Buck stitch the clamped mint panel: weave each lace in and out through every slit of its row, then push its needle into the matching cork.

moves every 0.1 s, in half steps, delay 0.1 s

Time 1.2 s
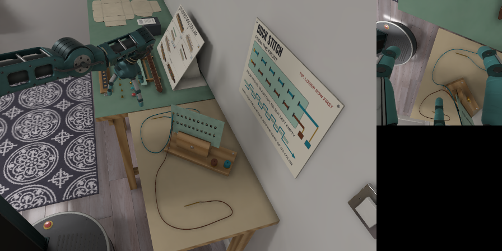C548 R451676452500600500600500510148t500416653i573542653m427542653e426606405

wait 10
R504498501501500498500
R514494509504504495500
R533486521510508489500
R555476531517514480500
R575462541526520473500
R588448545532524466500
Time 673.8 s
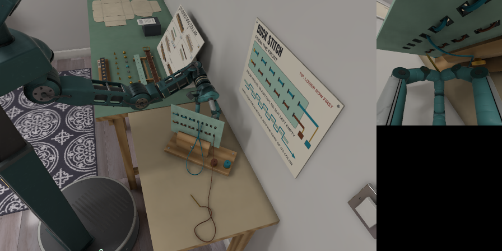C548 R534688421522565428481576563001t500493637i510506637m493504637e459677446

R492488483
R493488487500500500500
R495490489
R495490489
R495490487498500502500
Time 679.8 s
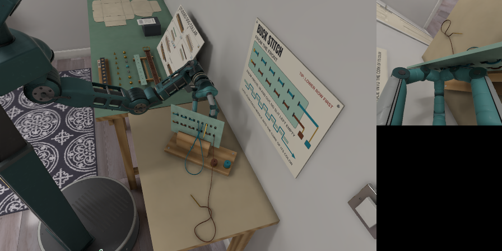C548 R530675412518555419475583550000t500493636i507504636m494504636e458681444

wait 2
Rt500505496
Rt500502497i497498496m504498496
Rt500495499i503502499m497502499
Rt500491500i507504500m493504500
Ri507504501m493504501
Rt500495501i508504502
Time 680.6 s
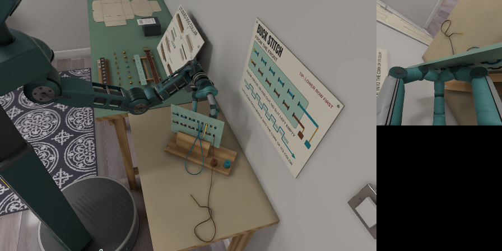C548 R530675412518555419475583550004t500489636i508505635m491505635e458681444

Ri507504503
Ri507504503
Ri507504503
Ri508504503
R496500500i508504504
R499502506
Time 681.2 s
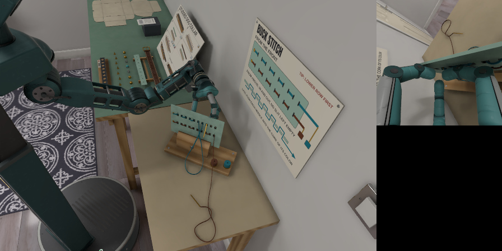C548 R530675412518555419475583550015t500484637i513507635m486508636e458681444

R502502514i507504504
R504502521
R505498525
R505490531502500500500i498499499
R507482533504500498500i495497498
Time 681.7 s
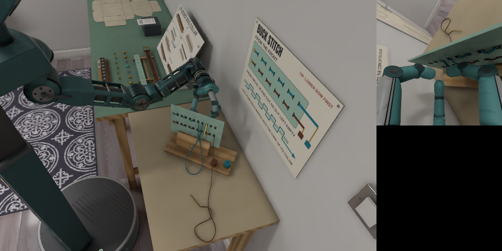C548 R531675417518555418475583550020t500483637i519511639m486508636e459678446

R512472515513504491500
R523464490524508482500
R533454471537510478500
R540452462545512473500
R545452456550516469500
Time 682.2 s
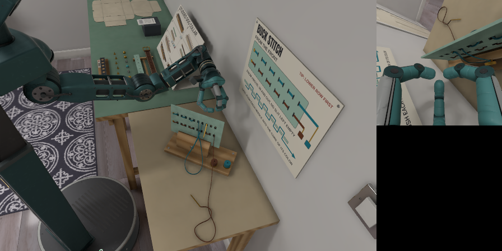C548 R537666417522568430489573568016t500483637i515508637m486508636e465665446

R545458454554518469500
R543466452556518470500
R541476452556516470500
R539488456556518470500
R534500459557520474500
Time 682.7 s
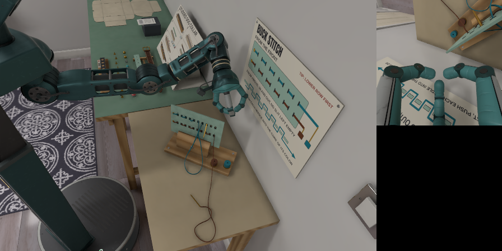C548 R549658405535587465518530594016t500483637i515508637m486508636e474644432

R532510461557522476500
R528518465557522478500
R523526468558524480500
R519532472558526484500
R517536476560528488500
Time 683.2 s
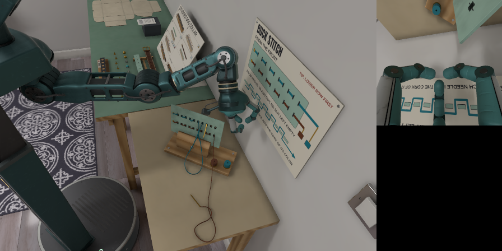C548 R557663397550586502540475588016t500483637i515508637m486508636e476637414

R512540479559528490500
R508540481557530492500
R504540482557532494500
R502538484557532498500
R498540486558532500500
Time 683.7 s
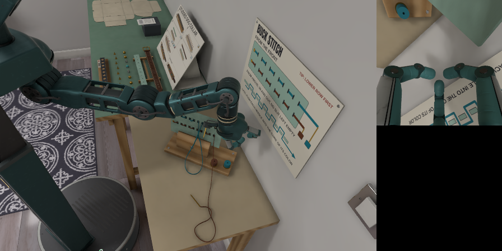C548 R560673392562573529557433548016t500483637i515508637m486508636e474640398

R495536487558532502500
R493536489556532506500
R491534491555532508500
R489532491555532510500
R485532490557532512500
